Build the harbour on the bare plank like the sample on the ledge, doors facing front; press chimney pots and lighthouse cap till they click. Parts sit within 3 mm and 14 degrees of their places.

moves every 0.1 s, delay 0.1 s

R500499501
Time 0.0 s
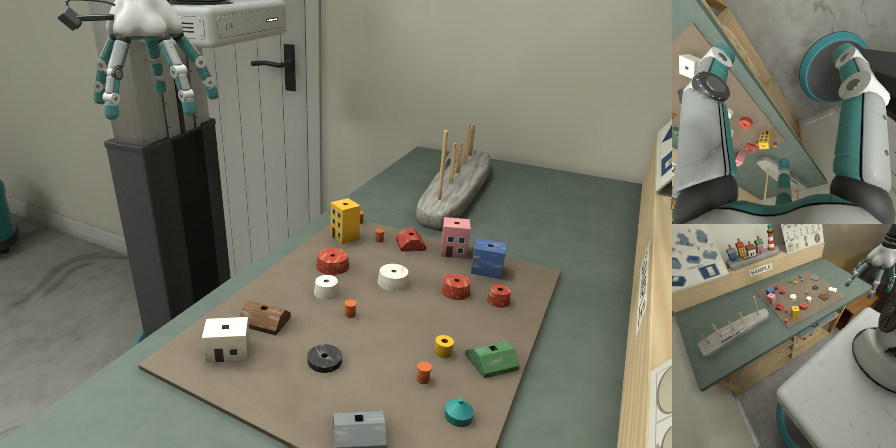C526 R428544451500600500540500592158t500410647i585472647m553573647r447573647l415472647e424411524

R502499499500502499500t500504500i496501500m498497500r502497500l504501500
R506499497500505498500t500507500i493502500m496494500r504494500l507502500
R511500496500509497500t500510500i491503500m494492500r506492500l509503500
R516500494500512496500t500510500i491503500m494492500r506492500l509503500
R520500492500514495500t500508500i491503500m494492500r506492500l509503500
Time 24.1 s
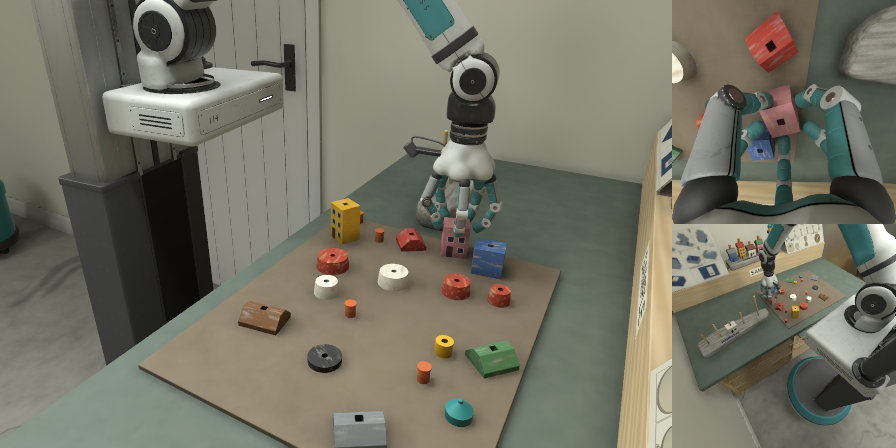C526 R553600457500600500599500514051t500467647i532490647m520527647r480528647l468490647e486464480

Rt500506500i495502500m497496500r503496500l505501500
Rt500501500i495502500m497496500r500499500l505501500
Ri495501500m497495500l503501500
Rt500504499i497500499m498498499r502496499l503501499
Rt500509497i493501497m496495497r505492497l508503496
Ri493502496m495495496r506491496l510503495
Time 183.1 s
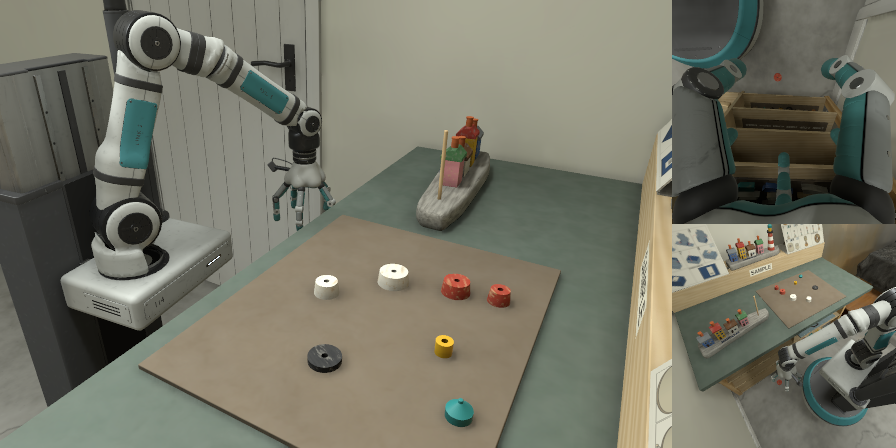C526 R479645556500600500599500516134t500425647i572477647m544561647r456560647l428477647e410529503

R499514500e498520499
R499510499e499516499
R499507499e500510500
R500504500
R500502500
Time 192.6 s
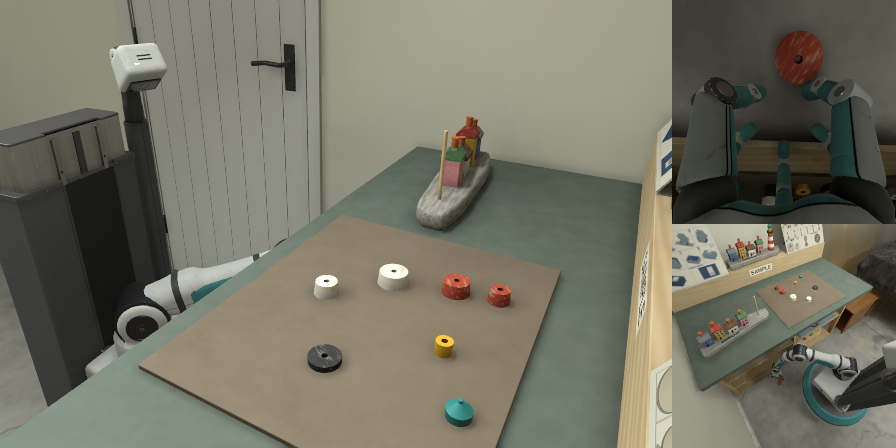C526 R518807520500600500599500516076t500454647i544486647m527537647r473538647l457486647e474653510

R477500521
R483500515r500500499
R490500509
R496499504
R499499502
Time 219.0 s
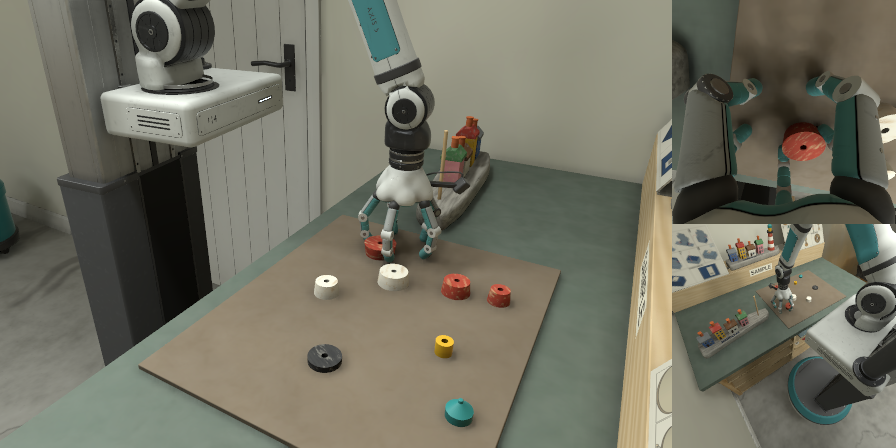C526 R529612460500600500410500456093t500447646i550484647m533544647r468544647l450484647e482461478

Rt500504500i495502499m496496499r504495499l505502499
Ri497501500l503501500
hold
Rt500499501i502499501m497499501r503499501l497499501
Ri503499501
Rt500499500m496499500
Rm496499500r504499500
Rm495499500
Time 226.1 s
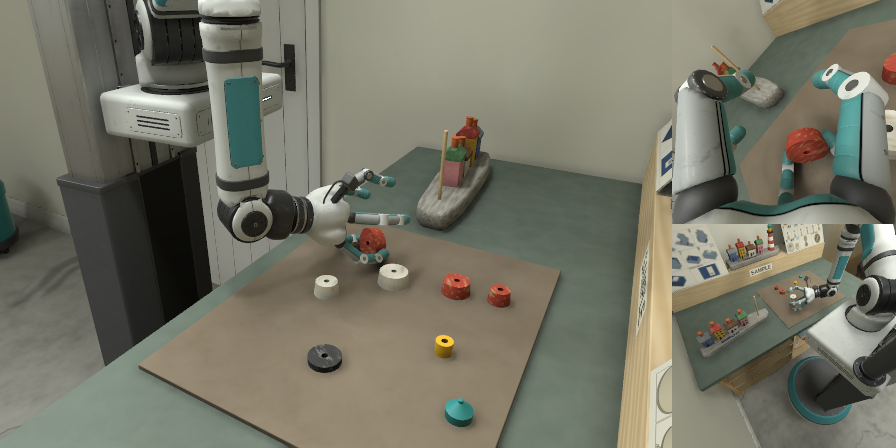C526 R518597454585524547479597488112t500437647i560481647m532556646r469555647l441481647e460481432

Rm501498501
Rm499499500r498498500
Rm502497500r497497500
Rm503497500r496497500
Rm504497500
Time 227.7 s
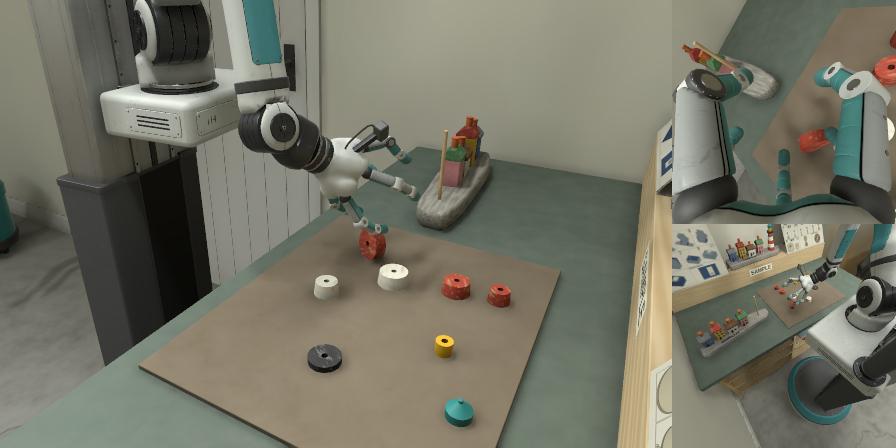C526 R520585455569561540446579472116t500434647i562480647m539554647r461554647l437480647e455454456

R510502505486501525500
R508504503488501521500
R506505502490501519500
R504505502490501518500
R504505502491501516500
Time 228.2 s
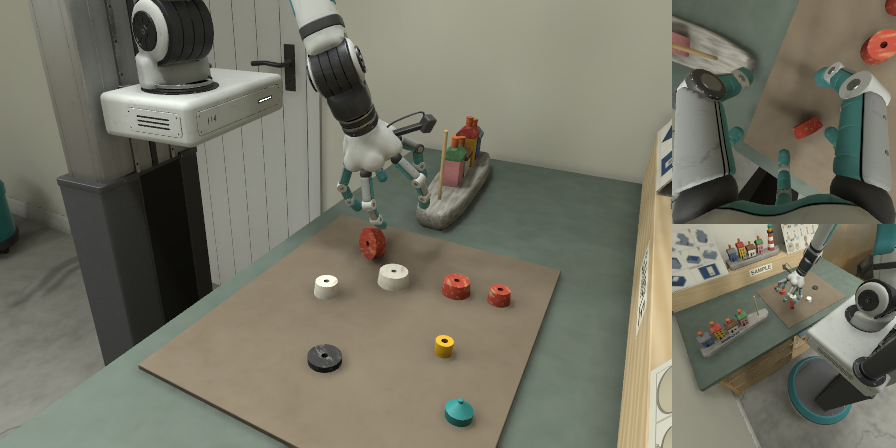C526 R524588457537590522420543458116t500434647i562480647m539554647r461554647l437480647e456445475

R504506502491501516500
R503506502491500516500
R503506502491500517500
R502508502490501518500
R502507501491501516500
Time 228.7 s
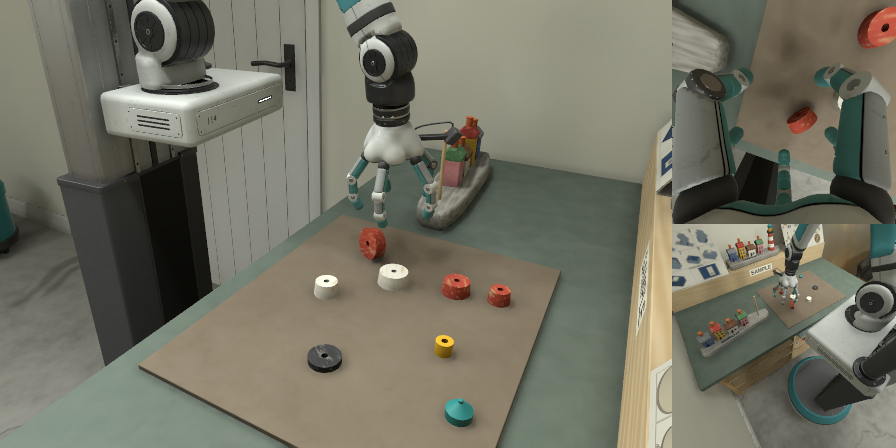C526 R525592458508600506412510454116t500434647i562480647m539554647r461554647l437480647e464447480

R501505500493501512500
R499502499495501507500
R498501500497500504500
R499500500499500502500
hold
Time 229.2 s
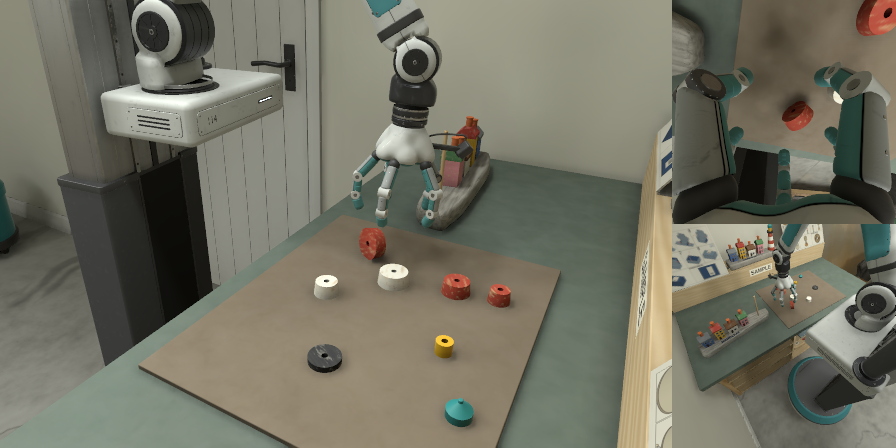C526 R526594458491600496411490455116t500434647i562480647m539554647r461554647l437480647e471451483

hold
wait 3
R498499499
hold
hold
R499500499
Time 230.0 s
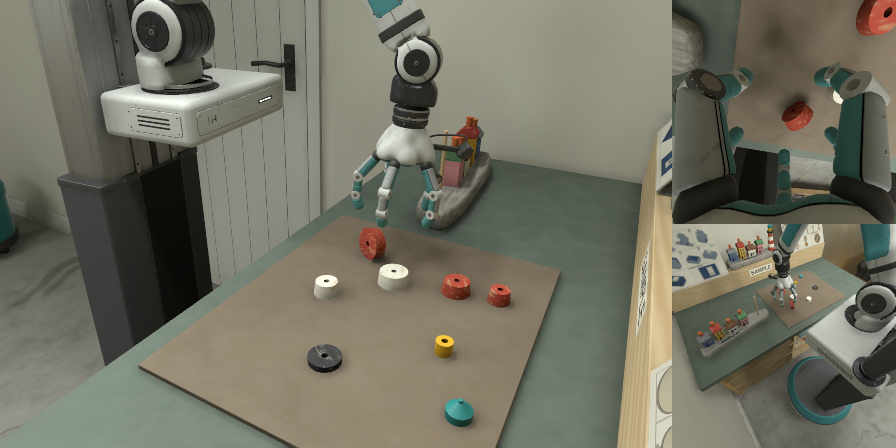C526 R526594458491600496411490455116t500434647i562480647m539554647r461554647l437480647e472452482

R499505500
R498511500500499500500
R498518500
R498522500499499500500
R499524501
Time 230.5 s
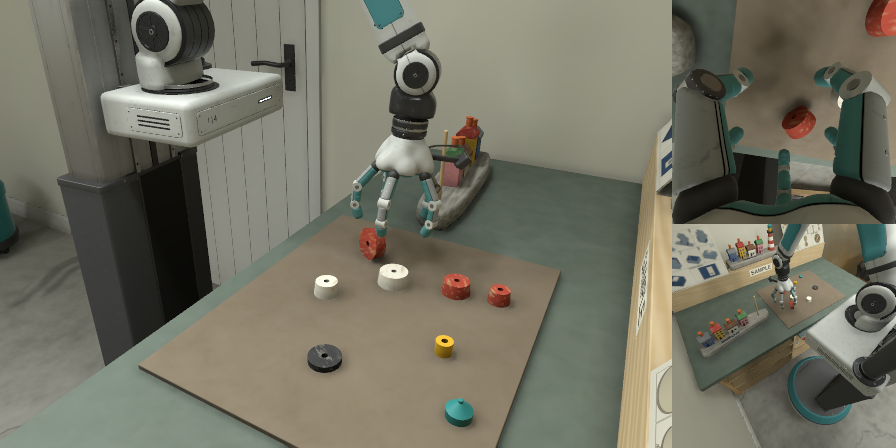C526 R525600458491599496412490454116t500434647i562480647m539554647r461554647l437480647e475454481

R499521500500499499500t500503500i499500500m499499500r501499500l501500500
R499516500t500507500i496501500m497496500r503496500l504501500
R498510499t500510500i492502500m495493500r505493500l508502500
R498505500t500509500i490503500m494491500r506491500l510503500
Rt500506500i489504500m493491500r506491500l511503500
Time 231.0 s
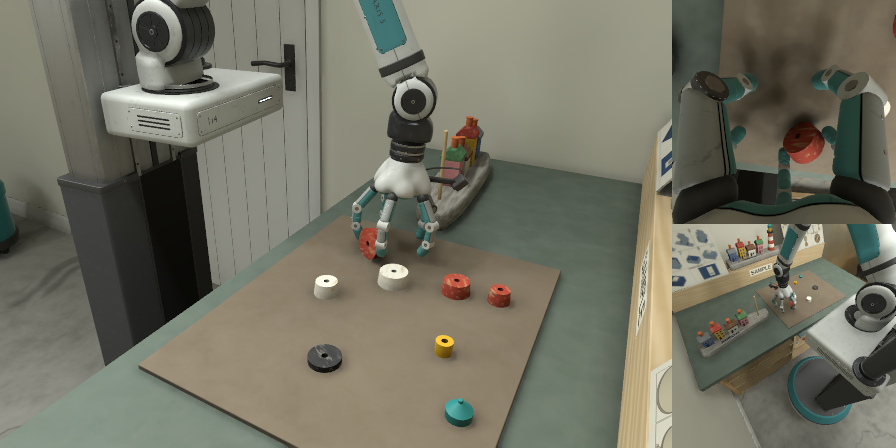C526 R525609458492600495412490453103t500442647i557481647m535549647r465549647l442481647e481460479

Rt500504500i496502500m497496500r503496500l505502500
Rt500504500i495502500m497496500r503496500l505502500
Rt500501500i498501500m498498500r502498500l502501500
Rt500503499i494502499m495495499r505495499l506502499
Rt500504499i494502499m495495499r505495499l506502499
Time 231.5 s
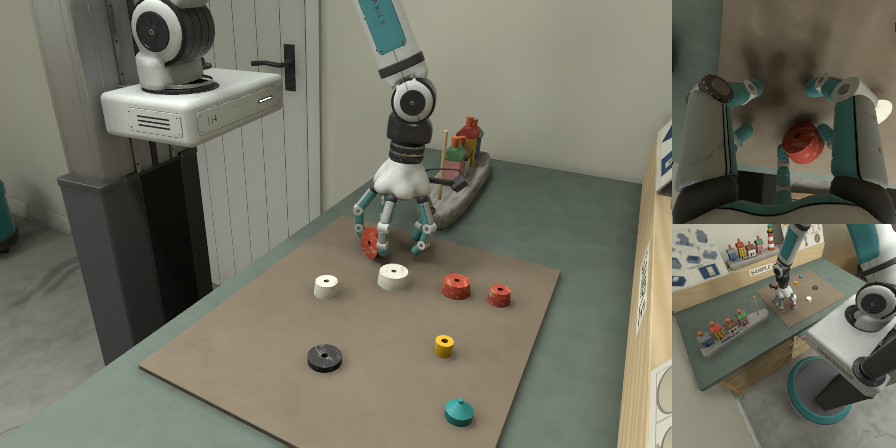C526 R525609458492600495412490453089t500448647i548485647m532542647r468542647l451484647e481460479

hold
R499499499t500503500i497501500m495496500r505496500l504501500
Rt500499500i503499500m497501500r503501500l497499500
Rm496502500r504502500
Rm496502500
R499499500t500499501m495501500r505501500
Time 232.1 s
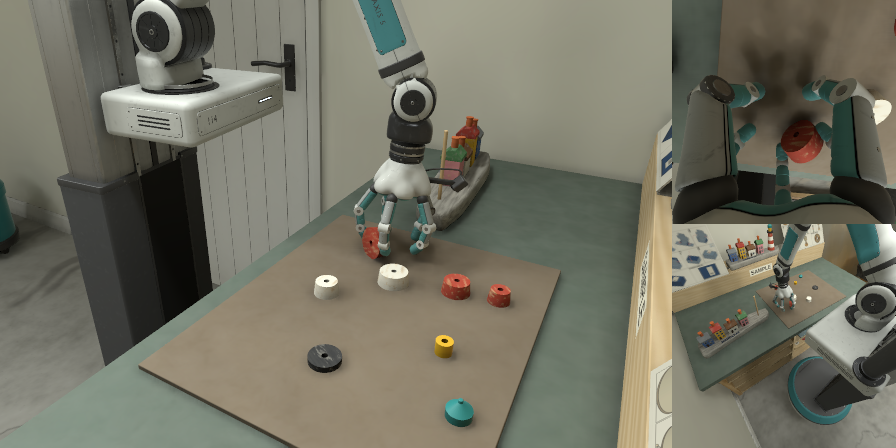C526 R525609458492600495412490453084t500451646i545486646m532540646r468540647l454485646e481460479

Rr506500500l500500501
Rm494500500
Rr507499500
R499497499m493499500
R499486499
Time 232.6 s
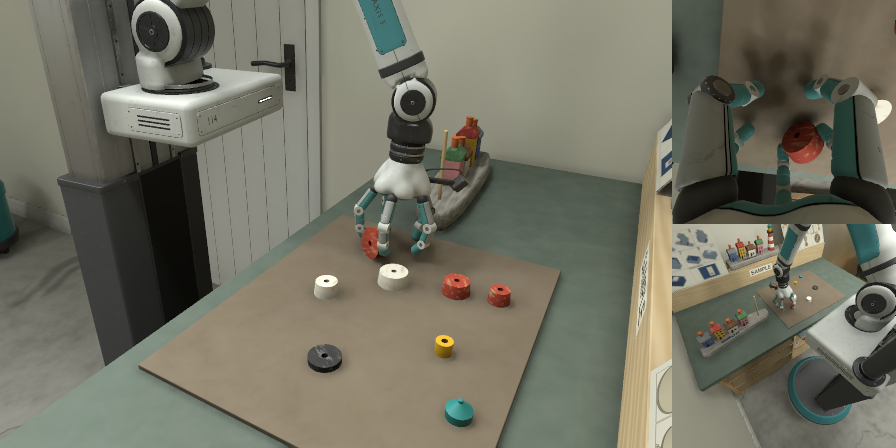C526 R525609458492600495412490453087t500450647i547485646m532542647r469541647l453485647e481460479

R498476500m492498499r508498499
R496475503500498500500
R495480505499495500500m491498499
R495487506498489500500m491498499r509498499
R494492506497483500500r509497498
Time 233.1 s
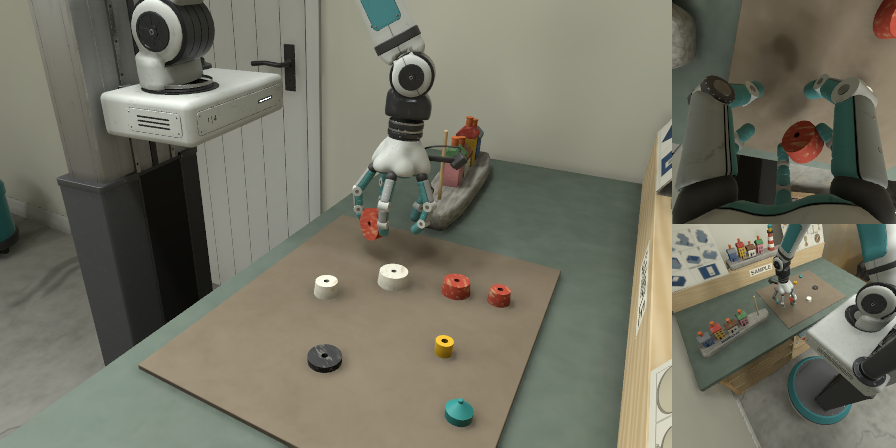C526 R524599459492599494415490449086t500450647i547485646m531541647r469541647l453485647e475454482

R494494507495478500500m490497499r510497498
R494494507494475501500m490497498
R495495506494474502500m489497498r510498498
R495496505494473502500r511498498
R495496505494473503500
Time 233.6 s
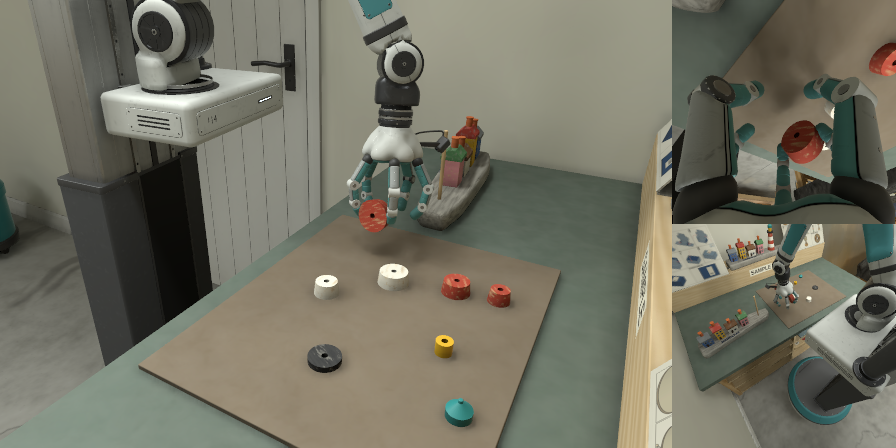C526 R522597463496598482444482419085t500450647i547485646m531540647r469540646l453485647e471450488

R494495505493474504500m488498499
R494496506493474504500m488498498r512498499
R495496506493474505500
R495496506493474506500m487497498
R494497506492474507500r513497498
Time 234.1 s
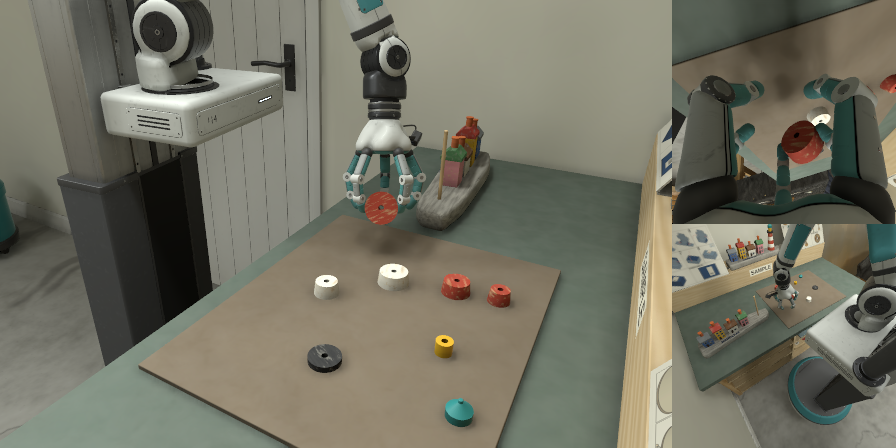C526 R520595465501595468490469406085t500450647i547485646m531540647r469541647l453485647e468448493

R494497505492475507500r514497498
R494496505492476507500m486498498
R495496506492476508500
R495497506491475509500r515497498
R494497505491476510500
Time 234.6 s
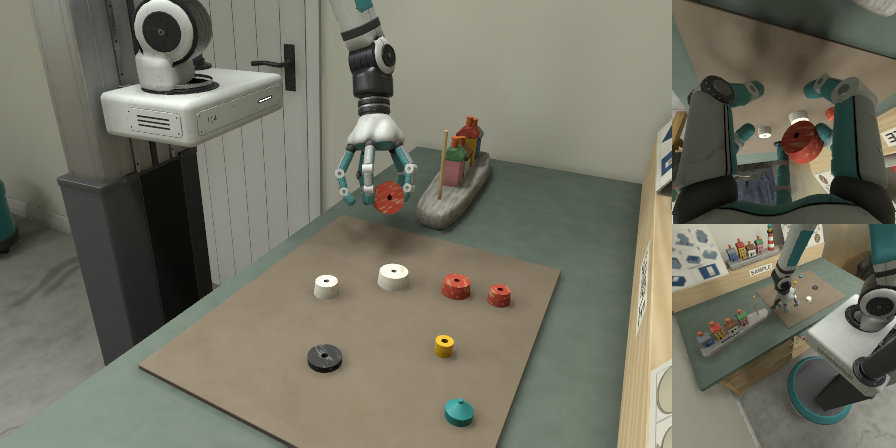C526 R518593468505589456538457418085t500450647i547485646m531540647r469540647l453485647e467447498

R494497506491476511500m485498498
R494497506491477511500r516497498
R495497506490477511500
R495498506490478512500m484498498
R494498506490478513500r517497498
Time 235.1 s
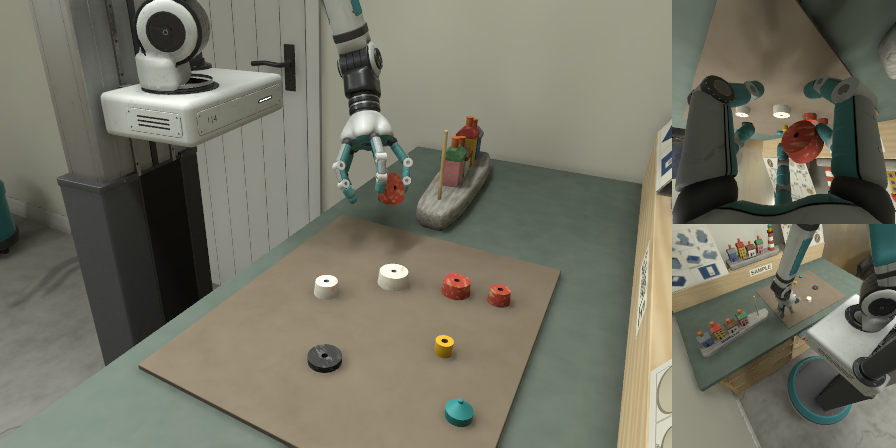C526 R516592471510582444576457451085t500450647i547485646m531540647r469540647l453485647e468447503

R494498505490479514500r517497497
R494497505489479514500m483497497
R494498506489480515500
R494498506489480515500m482497497r517498497
R495498506489480516500r518498497
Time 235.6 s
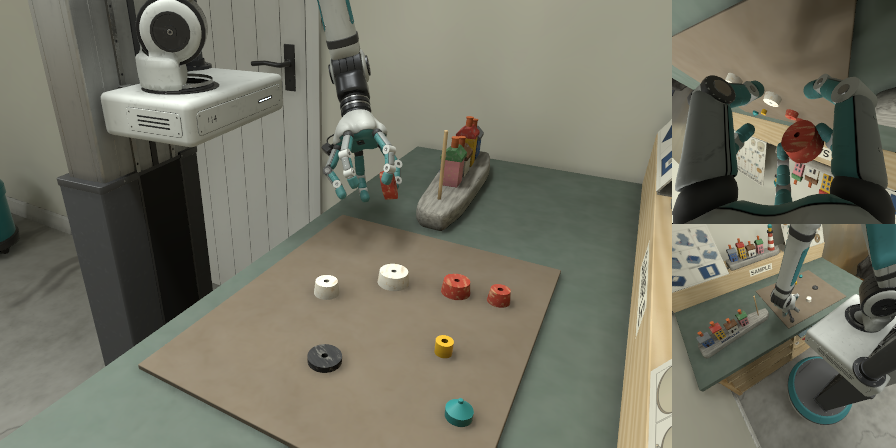C526 R513591474513573433597476492084t500450647i547485646m531540647r470540647l453485647e470449509

R494498506489481516500m481497497
R494499506489482517500
R494499505488483517500
R495498506488483518500m480496496r519498496
R495499506488483518500
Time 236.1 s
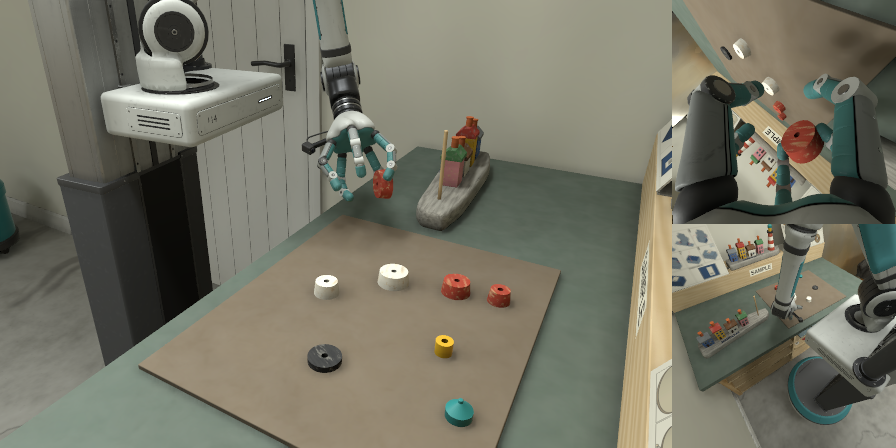C526 R511590477517562424596509528084t500450647i547485646m531540647r470540647l453485647e474452516

R495499506488484519500
R494499505488485519500
R494499505488486519500m479497496
R494500505487486520500r520498496
R494501506487486520500
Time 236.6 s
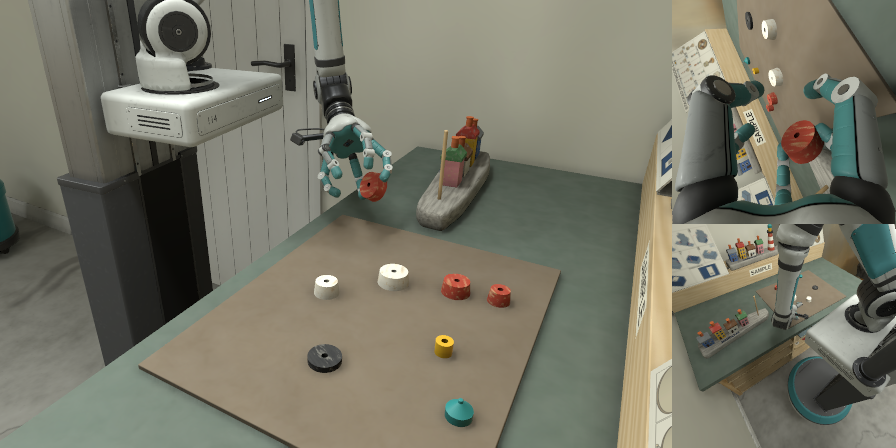C526 R509589480520551416574549547085t500450647i547485646m531540647r469540647l453485647e477457524

R495501506487487520500m479496496
R495501506487488521500m478496496r521498496
R494501505487489521500r521497496
R494501505487490521500
R495502505487491522500r522497496
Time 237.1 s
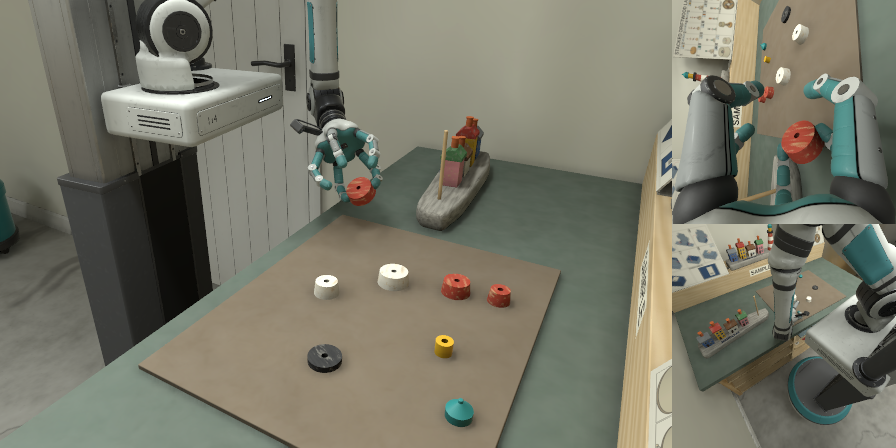C526 R506590483522538410537582544085t500450647i547485646m531540647r469541646l453485647e481464533

R496503505487492521500m477496496
R496503504489493518500
R497502502493495510500
Rm477496495r523497496
R499499499500500500500m476496495
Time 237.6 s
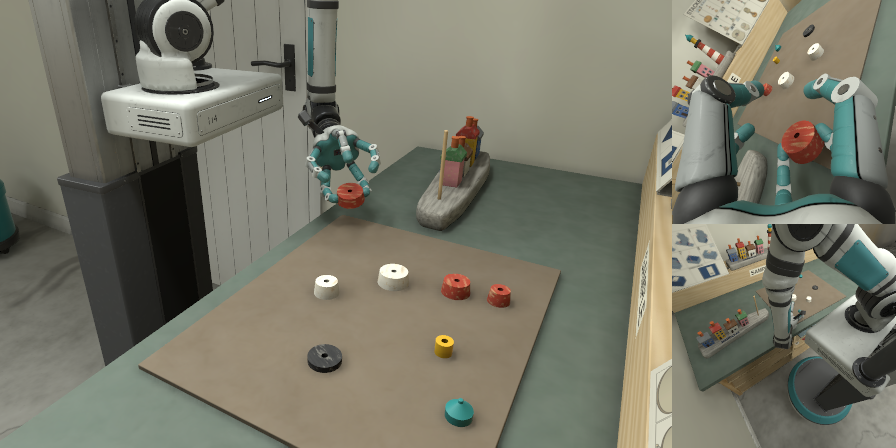C526 R505591486524527407506595530085t500450647i547485646m530540647r469541647l453485647e484472540

R499499499
Rr524496495
R498500500499499502500
R498501501496498506500r524495495
R498501501496498507500m475495495
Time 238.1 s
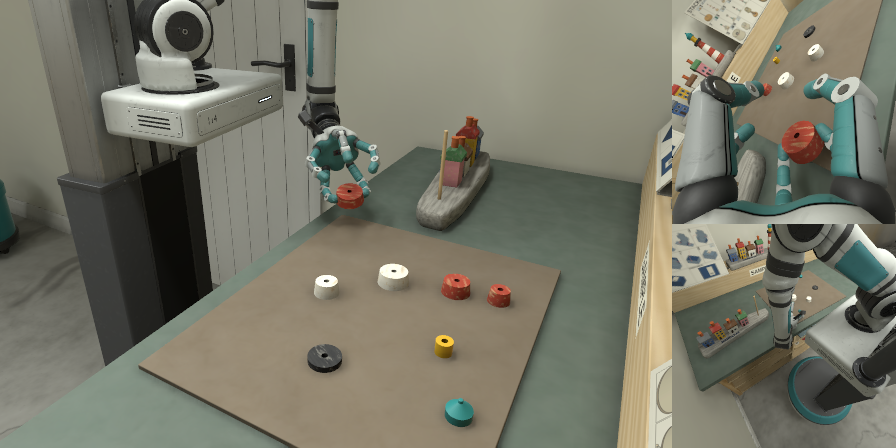C526 R505591486524527407504596529085t500450647i547485646m530540647r469541647l453485647e484472540

R499501501497499505500m475495495r525495495
R499500500498499503500m475495494r525495494
R499500499499499502500
Rr526494494
R499500500499500501500
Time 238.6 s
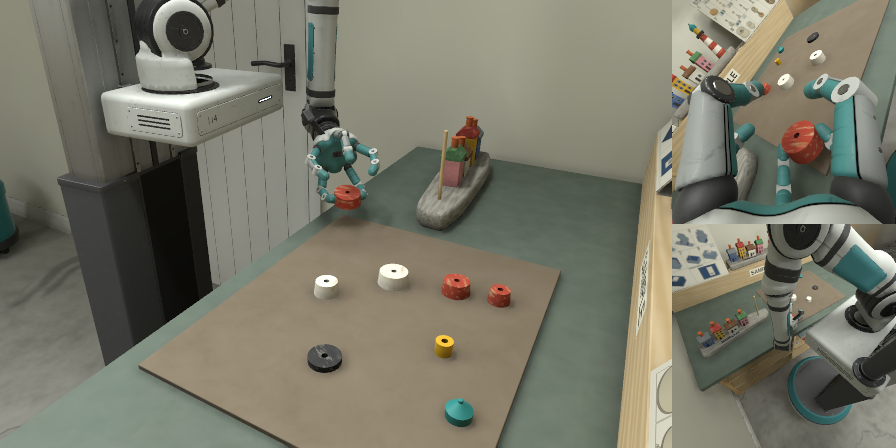C526 R504592486524525406496597524085t500450647i547485646m530540647r469541647l453485647e485475542

R499500500499500502500m474496494
hold
Rr527494494
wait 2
R499504500
R499509499m473496494
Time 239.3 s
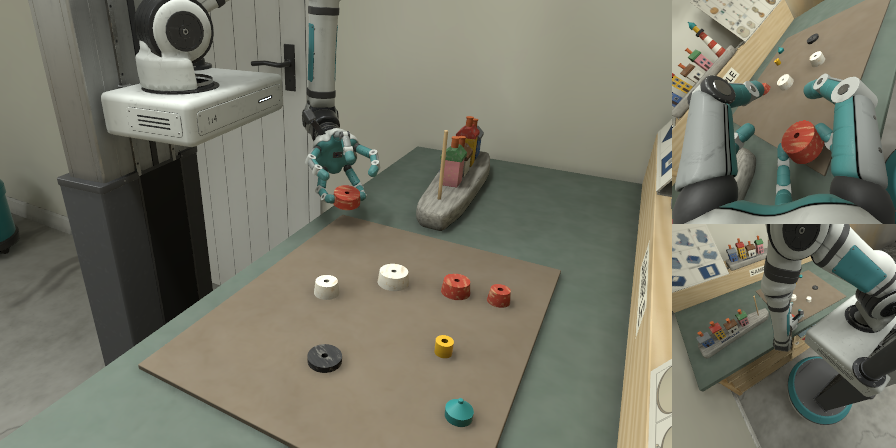C526 R504592486524524406494597523085t500450647i547485646m530540647r470541647l453485647e485475542

R499514499m473496493r528493493
R499516499
R499515500
R499512500
R499508499m472495493r529493493
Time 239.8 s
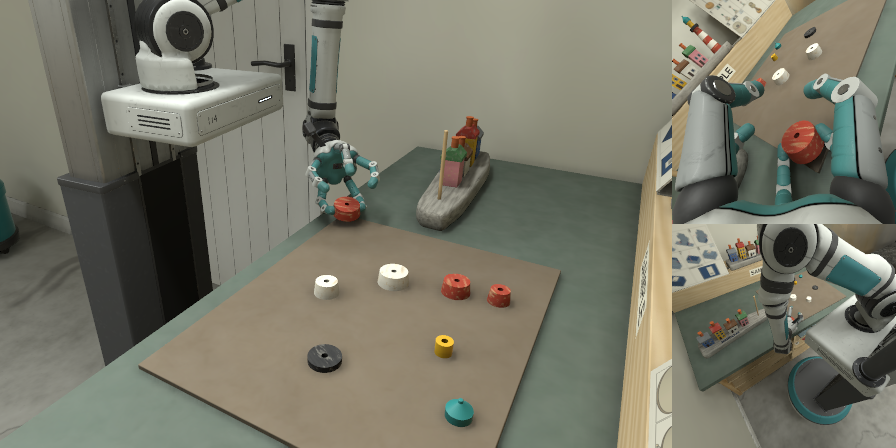C526 R504599486524524406494597523085t500450647i547485646m530540646r470541647l453485647e488482544

R499505499
R499503500
R499501501
R499501501
Rm471495493r530493493
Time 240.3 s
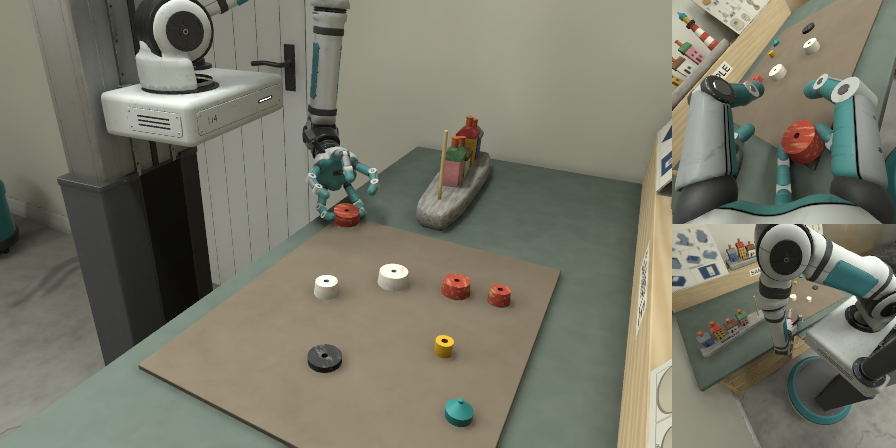C526 R504602487524524406494597523084t500450647i547485646m530540646r470540647l453485647e489485545

R498501500
R498502500
R499502501r530494492
Rt500499500i502499501m471497493r529496493l498499500
R499499500t500495500i505498501m473500494r527499494l495498500
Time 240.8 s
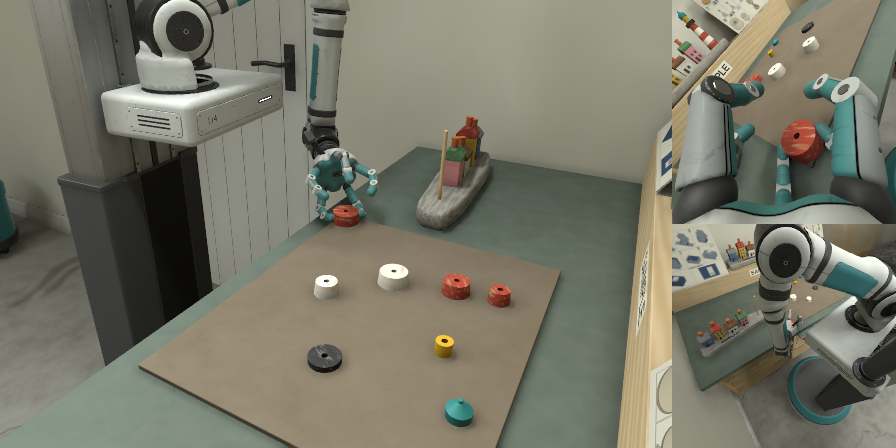C526 R504603487524524406494597523083t500450647i547485646m530540646r470539647l453485647e490486546

R499498499t500492500i508497501m475504495r525503495l492497500
R499497499t500490500i510497500m478509496r522508496l490497500
R499497499t500492500m479510496r521510496l492498500
R499498499m480509497r520509496
R499498499i503499500m482508497r519508497
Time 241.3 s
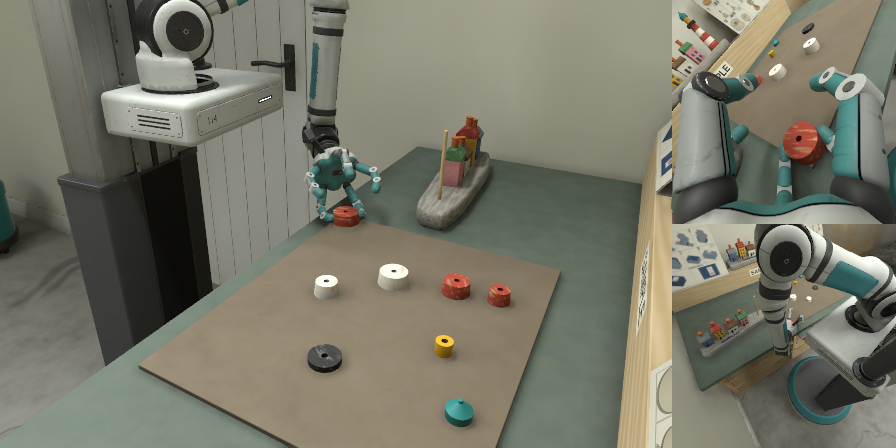C526 R504602487524524406494597523097t500440647i557482647m530546646r469545647l443482647e489485546

R500498499m483508497r518507497
R500498499m484508497r517507497
Rr516507498
Rm484507498
R499500500m485506499r515506498
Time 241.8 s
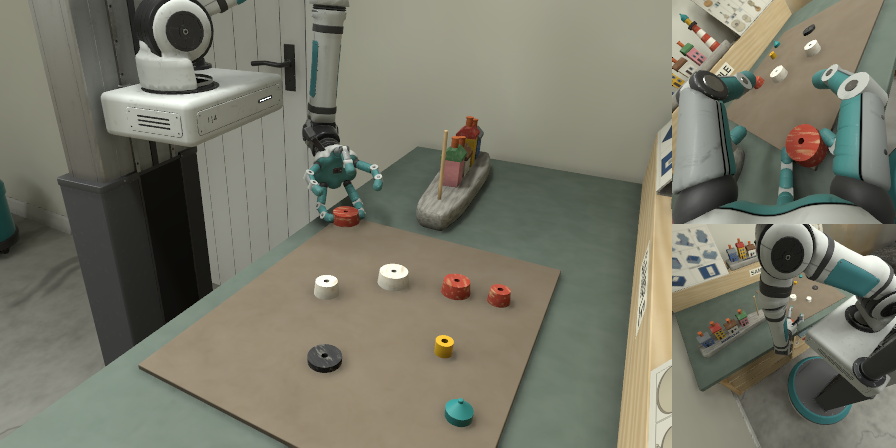C526 R504601487524524406494597523105t500438647i559481647m531551646r469551646l441481647e489484545

Rr514506498
Rm486505499r513506498
Rm487505498
Rr512505498
Rm488505498r511505498
Rm489505499
Rr510505499
Rm490504499r509505499
Rm491504499
Rr508504500
Rm492504499
Rm493503499r507504500
Rr506503499
Rm494503499
Rr505503499
Rm495502500r504503500
Rm496502500
Rr503503500
Rm497502500r502502500
Rm498501500
Rr501502500
Rm499501500r500502500
Rm500501500r499502500
Rr499501500
Rm501500500r498501499
